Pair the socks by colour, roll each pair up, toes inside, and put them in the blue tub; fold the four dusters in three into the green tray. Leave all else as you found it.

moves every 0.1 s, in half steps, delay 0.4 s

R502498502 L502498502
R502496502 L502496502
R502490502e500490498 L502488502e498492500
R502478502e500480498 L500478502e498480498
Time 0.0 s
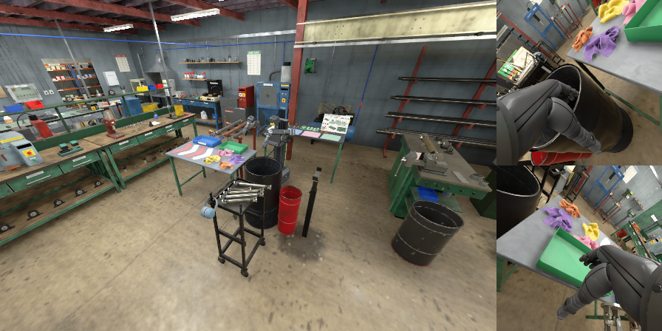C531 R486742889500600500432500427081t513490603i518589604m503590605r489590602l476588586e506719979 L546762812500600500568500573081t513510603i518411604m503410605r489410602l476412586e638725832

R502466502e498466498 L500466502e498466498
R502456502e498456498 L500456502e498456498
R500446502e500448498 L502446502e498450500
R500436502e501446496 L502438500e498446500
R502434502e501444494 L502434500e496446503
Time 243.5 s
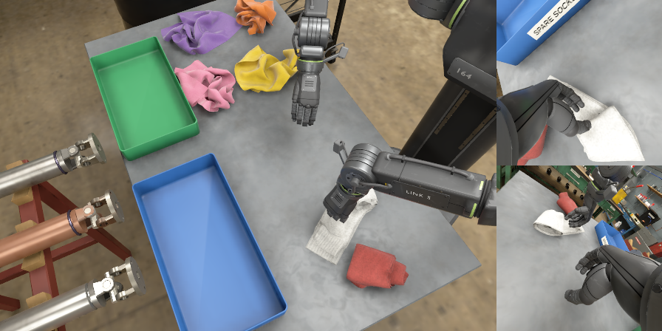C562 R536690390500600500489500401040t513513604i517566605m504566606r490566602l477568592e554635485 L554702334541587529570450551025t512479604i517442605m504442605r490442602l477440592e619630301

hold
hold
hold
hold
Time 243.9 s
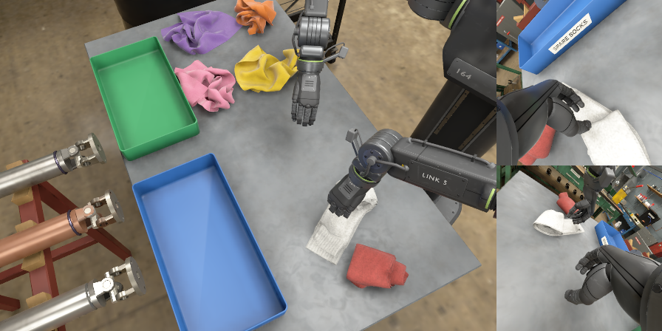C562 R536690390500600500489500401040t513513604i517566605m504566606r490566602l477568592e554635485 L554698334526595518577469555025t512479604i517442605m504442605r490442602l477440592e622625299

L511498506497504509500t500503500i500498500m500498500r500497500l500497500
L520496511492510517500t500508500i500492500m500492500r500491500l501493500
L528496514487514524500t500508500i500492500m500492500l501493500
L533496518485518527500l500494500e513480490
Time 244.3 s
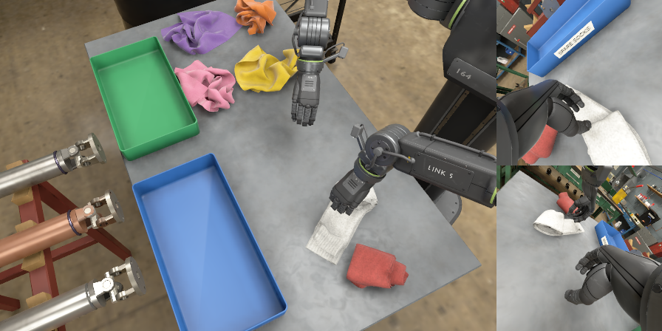C562 R536690390500600500489500401040t513513604i517566605m504566606r490566602l477568592e553635485 L554697335522596515578474556025t512479604i517442605m504442605r490442602l477440592e622623299

L538498521483518528500e513484490
L543498525483520531500
L547500526483522534500
L553502526483524537500
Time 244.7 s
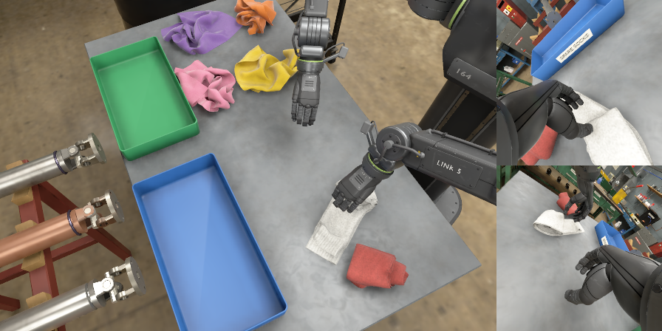C562 R536690390500600500489500401040t513513604i517566605m504566606r490566602l477568592e554635485 L557696336513599509583484553039t512486604i517435606m504435605r490434602l477433592e624622297

L561508532485526538500
L565514533486526537500
L564522532489526537500
L554530528490524535500e521578484
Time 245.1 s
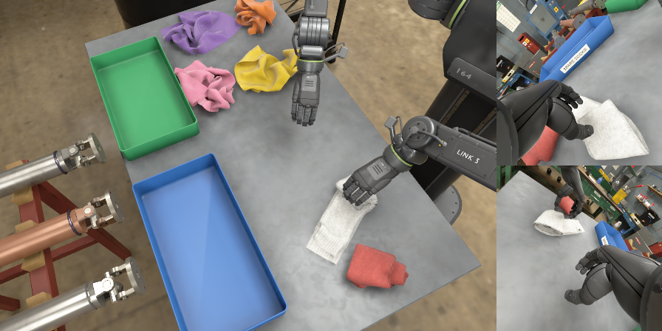C562 R536690390500600500489500401040t513513604i517566605m504566606r490566602l477568592e553635485 L563696340494600498590506543041t512488604i517434606m503433605r490433602l477431592e626620295

L538536521492518531500e525592486
L521542513493512524500e531596486
L506548503494506517500e530592496
L497550497496502513500e531584497
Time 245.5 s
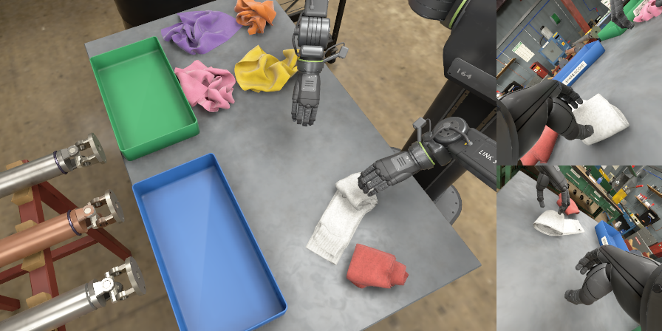C562 R536690390500600500489500401040t513513604i517566605m504566606r490566602l477568592e553635485 L573699345471595493592530527042t512488604i517434606m503433605r490433602l477431592e629626292

L496536496
L499520499
hold
hold
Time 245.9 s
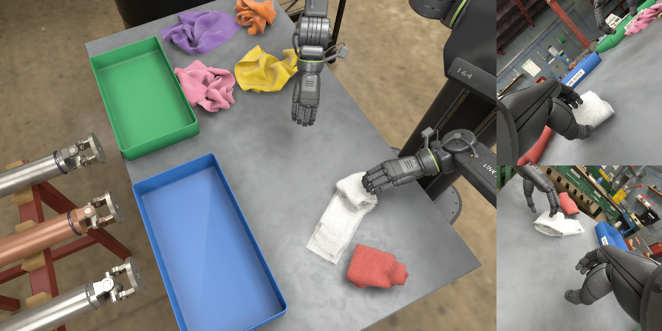C562 R536690390500600500489500401040t513513604i517566605m504566606r490566602l477568592e553635485 L575706347457590491588543519042t512488604i517434606m504433605r490433602l477431592e634642290

L503498500
Lt500497500i500503500m500503500r500503500l500503500
L501500499t500494500i500505500m500505500r500505500l500505500e504504499
L499500499i500506500m500505500r500505500l500505500e510514499
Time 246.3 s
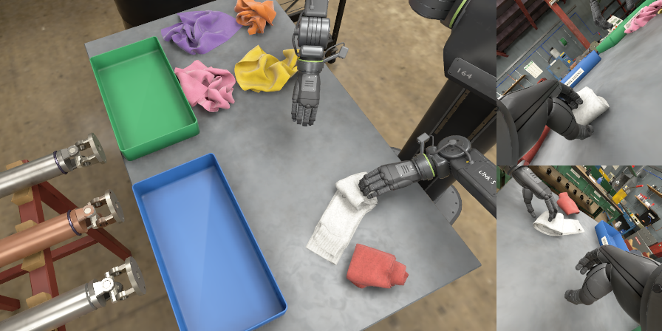C562 R536690390500600500489500401040t513513604i517566605m504566606r490566602l477568592e553635485 L574710347455589491587546519042t512488604i517434606m504433605r490433602l477431592e636649290

L499502499500498500500t500496500i500506500m500505500r500506500l500505500e513520498
L500502500t500496500i500506500m500505500r500506500l500505500e514524500
L500502500t500496500i500506500m500505500r500506500l500505500e514520497
L500502500t500496500i500506500m500505500r500506500l500505500e514518497
L500502500t500496500i500506500m500505500r500506500l500505500e516520498
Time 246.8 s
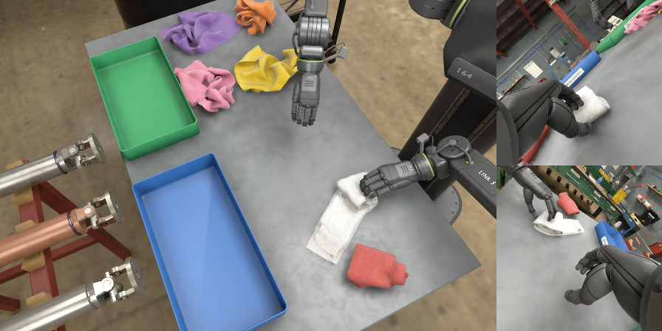C562 R536690390500600500489500401040t513513604i517566605m504566606r490566602l477568592e553635485 L574710347456589491587545519030t513482604i517440606m504439605r490439602l477437592e638651290

L501504499t500496500i500506500m500505500r500506500l500505500e516520498
L501504499t500496500i500507500m500505500r500506500l500505500e516520498
Lt500495500i500507500m500505500r500506499l500505500e516520498
L500502500t500495500i500508499m500505500r500506499l500505500e516520501
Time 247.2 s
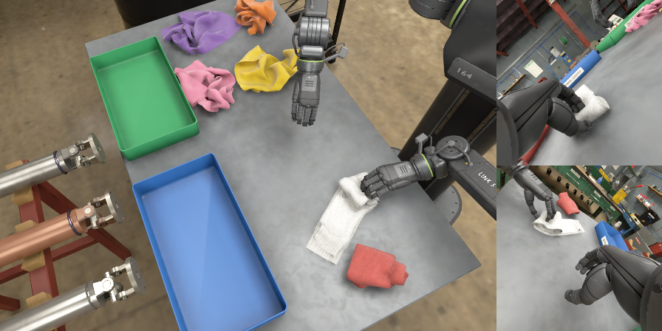C562 R536690390500600500489500401040t513513604i517566605m504566606r490566602l477568592e553635485 L574710347456589490587545519021t513478605i517446606m504444605r490445603l477442592e639653290

L500504500t500494500i500508499m500506500r500506499l501505500e516520501
L500504500t500493500i500508498m500506500r500505500l501505500e516520501
L500504500t500492499i500508497m500506499r500505500l500505500e516522501
L501506499t500496499i500504499m500507499r500506500l500505500e516520501
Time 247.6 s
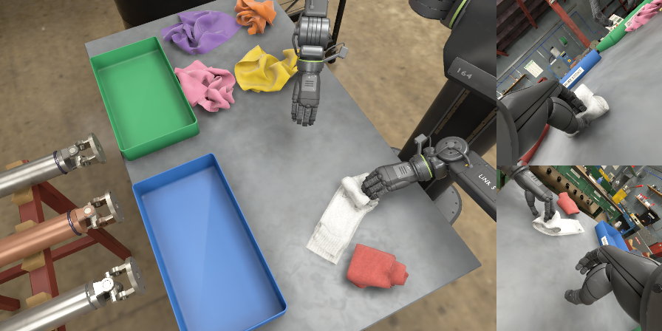C562 R536690390500600500489500401040t513513604i517566605m504566606r490566602l477568592e553635485 L573711346456589490587545519011t513474605i518452607m504450606r490452602l476449592e642657289

Lt500492498m500503498r500506499l500506500e514520503
L501506499t501487497i499506498m500504498
Lt501483495i499508497m500505497
Lt501481494i498509496r501504498
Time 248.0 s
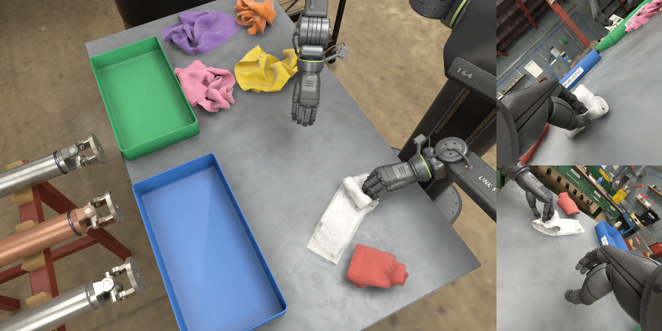C562 R536690390500600500489500401040t513513604i517566605m504566606r490566602l477568592e553634485 L573711347456589490587546519006t512474606i518457606m503454607r489456603l477455592e644660290

hold
Li499510496
hold
hold
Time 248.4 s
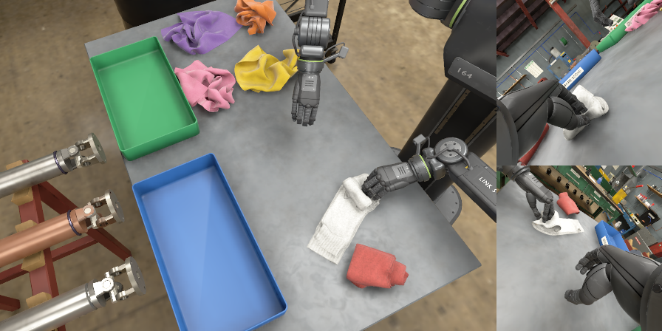C562 R536690390500600500489500401040t513513604i517566605m504566606r490566602l477568592e553635485 L573711346455589490587546519004t513472606i519457606m503454606r488459603l477460592e646662290

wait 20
L501504499501500499500
L500496500503498491500
L496486499506494483500
L493478499507490473500
L491472497508488469500m501505498
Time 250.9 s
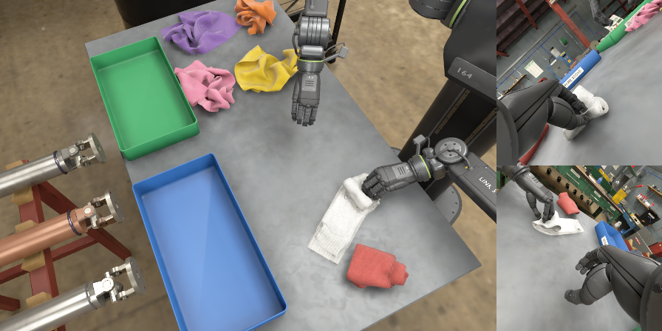C562 R536690390500600500489500401040t513513604i517566605m504566606r490566602l477568592e553635485 L573711346455589490587546519003t513472606i519457606m503455606r489459603l477460592e646662290

L490468499510486467500
L487468496511484466500e459452505
L484468493512482465500e451432505
L482470490514480463500e449428509
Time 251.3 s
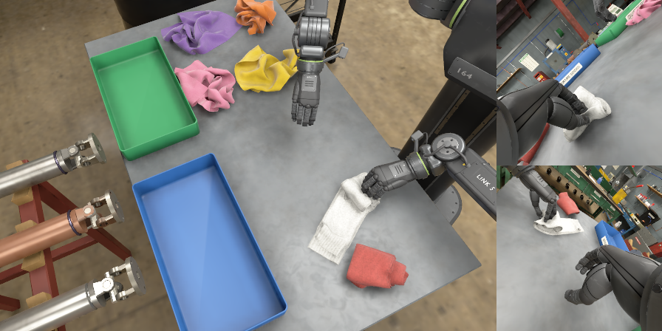C562 R536690390500600500489500401040t513513604i517566605m504566606r490566602l477568592e553635485 L572708346468594492591533525003t513472606i519457606m503455606r489461602l477460592e643659290

L479474490515478462500e452430512
L477478489517478463500e458434514
L479482487518478464500e463436514
L479484485518478467500e469442514
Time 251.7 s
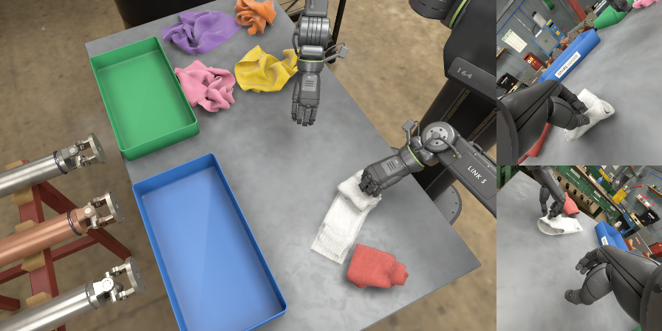C562 R536690390500600500489500401040t513513604i517566605m504566606r490566602l477568592e553635485 L570704345486599496593515534003t512472606i519458606m503456606r489461602l477460592e638652290

L480486483517480469500e473450516
Re500504500 L480490483515480473500e476452516
L483492483515484476500e479458516
Re500506500 L484496485513486479500e480462514
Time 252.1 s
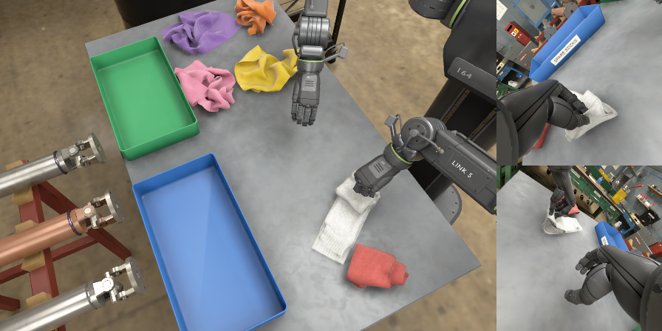C562 R536690390500600500489500401040t513513604i517566605m504566606r490566602l477568592e553634485 L566701344508600505588491547002t512472606i519458606m503456606r489461602l477460592e630641292

L490494487508490486500e486474511
hold
hold
L503498500
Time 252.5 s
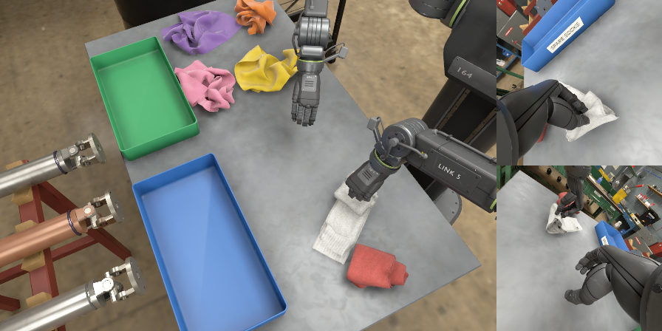C562 R536690390500600500489500401040t513513604i517566605m504566606r490566602l477568592e553634485 L563699341524595518578470555002t512472606i519458605m503456606r489461602l477460592e625631295

hold
L501500499
Re499500499 L499500493506496494500e496492504
L493502485511490489500e492486509
L486502477517484483500
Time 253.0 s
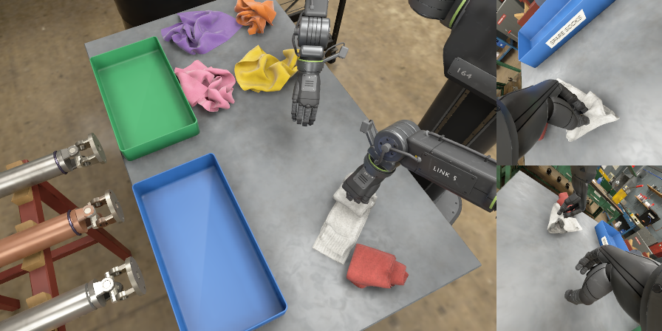C562 R536690390500600500489500401040t513513604i517566605m504566606r490566602l477568592e554635485 L562699340527594520576467556002t512472606i519458605m503456606r489461602l477460592e624629296

L483502472518482479500
L481504468521480476500e486512511
L480508463522478474500e480506517
L477512461524478476500e476508524
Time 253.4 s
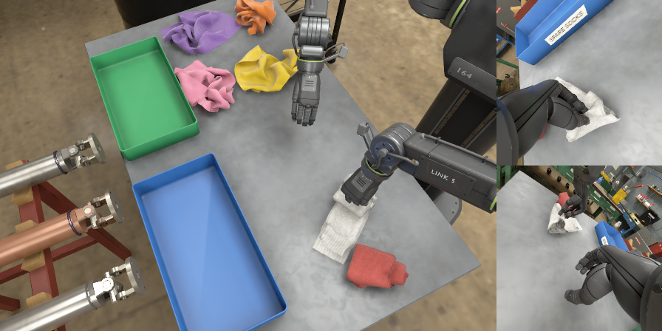C562 R536690390500600500489500401040t513513604i517566605m504566606r490566602l477568592e554635485 L561699339530592524573462557002t512472606i519458605m503456606r489461602l477460592e624628297

L476514459525478477500
L477520458524480479500
L480524461522482483500
L483528463520484486500
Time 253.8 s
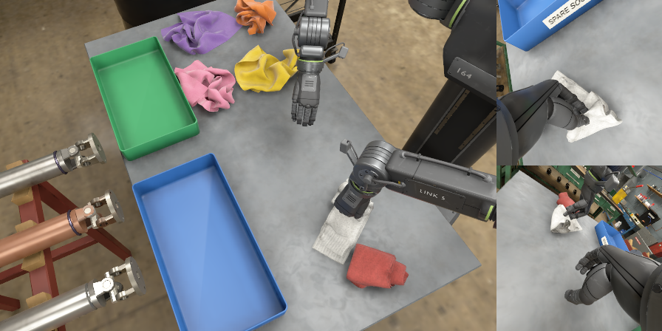C562 R536690390500600500489500401040t513513604i517566605m504566606r490566602l477568592e554635485 L558700334539583540558444559002t512472606i519458605m503456606r489461602l477460592e622629299

L488526469518486487500
L494520480511490491500
L499510490
hold
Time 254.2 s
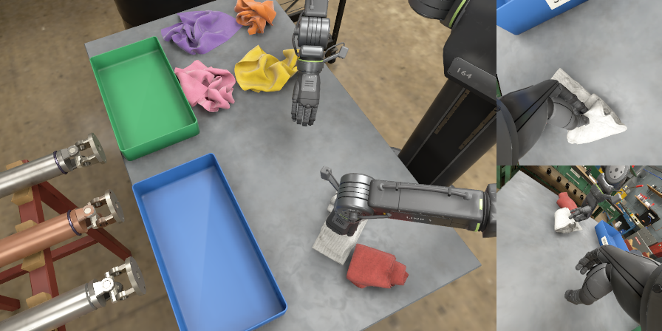C562 R536690390500600500489500401040t513513604i517566605m504566606r490566602l477568592e554635485 L553703327543571556543429556002t512472606i519458605m503456606r489461602l477460592e618634303

hold
hold
L500496494500498500500
L497494489500496500500
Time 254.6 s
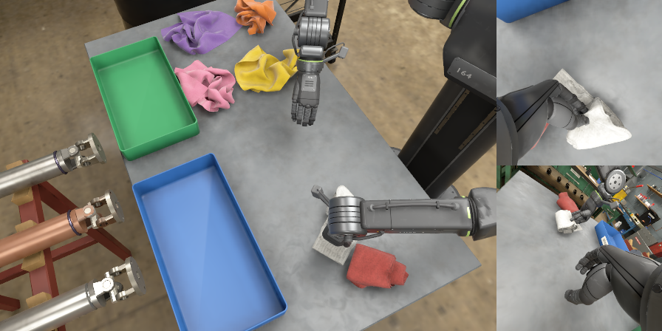C562 R536690390500600500489500401040t513513604i517566605m504566606r490566602l477568592e554635485 L552706324544564563537423553002t512472606i519458605m503456606r489461602l477460592e616640307

L494496483500496500500e487496516
L494500483500496500500e487498518
L496502487500496500500e487496518
Le494500511
hold
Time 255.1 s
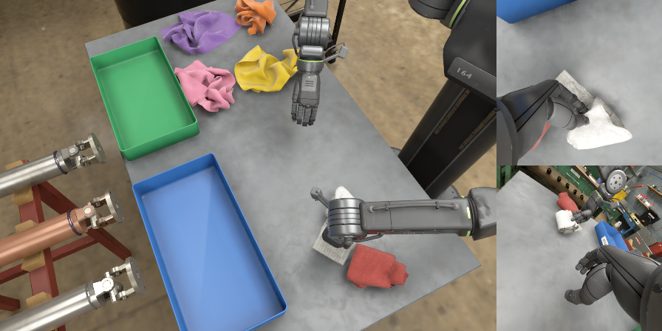C562 R536690390500600500489500401040t513513604i517566605m504566606r490566602l477568592e554635485 L551706323543564564536423553002t512472606i519458605m503456606r489461602l477460592e615640308

hold
hold
L503496500t502484495i498506497m500503498r501500500l500499500
L503496500499500501500t502493497i498499500m500497499r500493501l499494501
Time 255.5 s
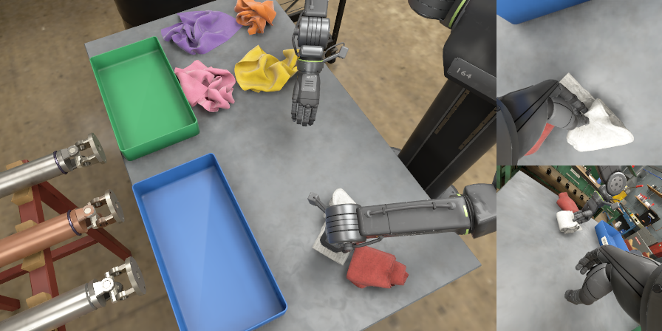C562 R536690390500600500489500401040t513513604i517566605m504566606r490566602l477568592e554635485 L550707321541564565535423554002t512472606i519458605m503456606r489461602l477460592e614640310

L501494499t501503499i499488501m500490500r499486501l498485501
L500492497496500504500t501508499i499490499m500488500r500486500l500483500
L500492494493500504500t501510500i499487499m500490500
L500490494490500507500t500506500i500492499m500495500r501493499l501495499
L500490492485500510500t500502500r500495500l501497499e511496480
L499488490480500514500i500499500e518492473
